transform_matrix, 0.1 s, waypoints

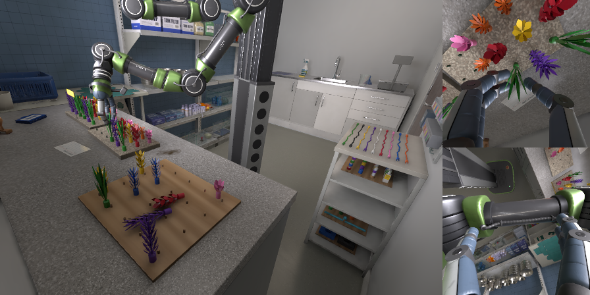R 258 -223 1550, 0 0 -100, 100 0 0, 126, tips 0 -75 146, 12 74 147, -12 74 147. L 627 127 1031, 1 -3 -100, 29 96 -3, 22, tips 0 21 145, 12 -18 147, -12 -17 147. Base. Camera 558 1020 1324, -40 -80 -45, -91 41 6
right matrix: 0.000 1.000 -0.002 0.258 1.000 0.000 0.000 -0.223 0.000 -0.002 -1.000 1.550; gripper: 0.126; thumb: 0.000 -0.075 0.146; index: 0.012 0.074 0.147; middle: -0.012 0.074 0.147
left matrix: -0.956 0.295 0.011 0.627 0.294 0.955 -0.034 0.127 -0.020 -0.029 -0.999 1.031; gripper: 0.022; thumb: 0.000 0.021 0.145; index: 0.012 -0.018 0.147; middle: -0.012 -0.017 0.147
base: 0.000 0.000 0.000

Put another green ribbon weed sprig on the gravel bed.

right matrix: 0.000 1.000 -0.001 0.258 1.000 0.000 0.000 -0.223 0.000 -0.001 -1.000 1.550
left matrix: -0.953 0.301 0.018 0.627 0.301 0.953 -0.033 0.126 -0.027 -0.026 -0.999 1.040; gripper: 0.028; thumb: 0.000 0.024 0.145; index: 0.012 -0.022 0.147; middle: -0.012 -0.022 0.147
base: 0.000 0.000 -0.001
